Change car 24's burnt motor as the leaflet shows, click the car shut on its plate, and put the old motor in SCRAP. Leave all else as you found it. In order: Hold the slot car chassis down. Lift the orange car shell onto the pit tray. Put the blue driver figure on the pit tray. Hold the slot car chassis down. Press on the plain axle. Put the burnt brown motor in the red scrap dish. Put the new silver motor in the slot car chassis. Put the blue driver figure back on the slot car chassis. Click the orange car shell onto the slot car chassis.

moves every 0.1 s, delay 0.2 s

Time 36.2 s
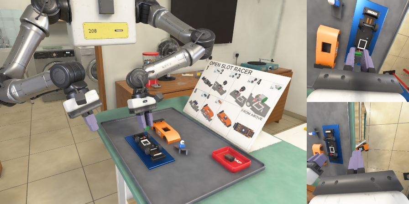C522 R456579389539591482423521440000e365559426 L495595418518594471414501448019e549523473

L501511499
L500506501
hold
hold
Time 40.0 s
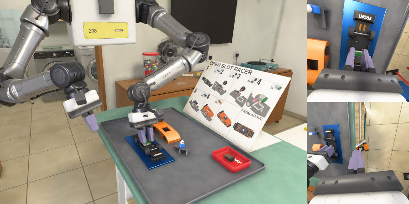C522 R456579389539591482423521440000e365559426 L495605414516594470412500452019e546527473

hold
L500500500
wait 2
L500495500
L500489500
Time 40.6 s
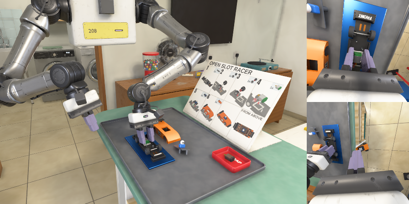C522 R456579389539591482423521440000e365559426 L495605414516594470412500452024e546527473

L502480500
L505474499498500501500
L517474497494501502500
L530481497491501502500
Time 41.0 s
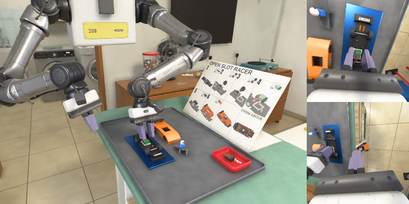C522 R456579389539590482423521440000e365559426 L496597414516594469412499452024e549523473

L539489497489501503500
L541496497488501504500
L541499496487501504500
L540499496487502504500
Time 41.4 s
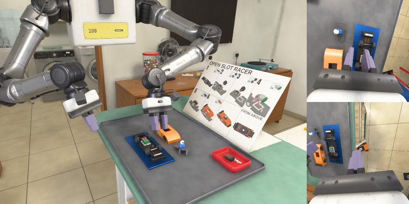C522 R456579389539590482423521440000e365559426 L511591412511588454412488455024e562519484

L537501497489502503500
L531503497491501502500
L518508498494500502500
L507511500497500501500
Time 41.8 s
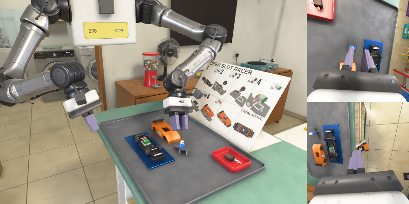C522 R456579389539590482423521440000e365559426 L527592411506579439412476460024e570520497

L501507500
L500503499
hold
hold
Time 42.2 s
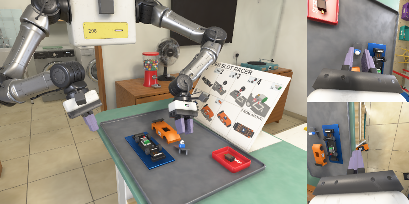C522 R456579389539591482423521440000e365559426 L529595411506578437412475461024e570522499

hold
L499505498500501500512
L499510495
L498515493
L497517493
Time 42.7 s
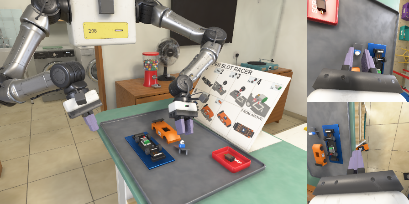C522 R456579389539590482423521440000e365559426 L529597410505578437411475461024e569523498

L497516494
L498512495
L499507497
L500504499
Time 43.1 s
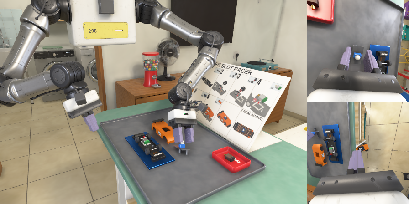C522 R456579389539591482423521440000e365559426 L528603407505578437411475461036e565527495

hold
hold
hold
L500500500500500500480
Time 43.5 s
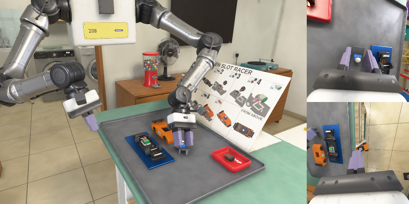C522 R456579389539591482423521440000e365559426 L528605407505578437411475461036e564528495

hold
hold
hold
hold
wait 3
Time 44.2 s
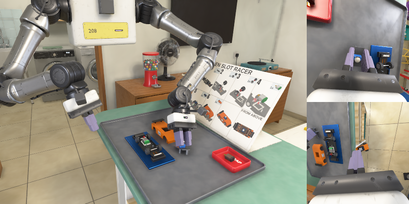C522 R456579389539591482423521440000e365559426 L528605407505578437411475461022e565528495

L500498500500500500493
L500494500500500500504
L500486500
L500478500
L494472500503500500500
